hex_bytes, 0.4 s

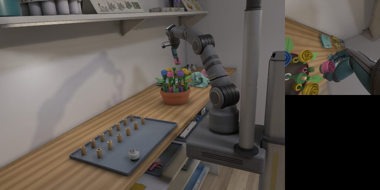R 205 254 1527, 26 97 0, 1 0 100, 36, tips 13 15 104, 21 63 105, 6 64 105. Base. Camera 524, -2 30 95, 100 8 0

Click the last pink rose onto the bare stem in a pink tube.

82880D8DB8087FB7D3BCB800800800800800800800800800800800800
